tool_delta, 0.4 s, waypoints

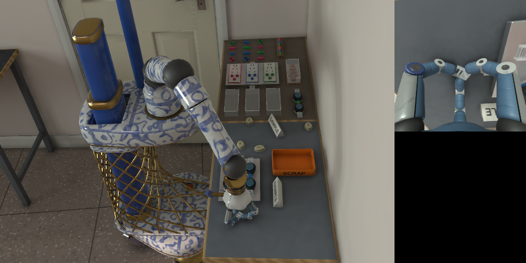R 3 1273 970, 0 100 1, 64 0 77, 20, tips 0 -17 131, 16 9 132, -16 8 132. Base. Camera 2035, -7 67 74, 99 11 0

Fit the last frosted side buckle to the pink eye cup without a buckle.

R509509460501500533485t500500500i496499498m504499498 B500500500
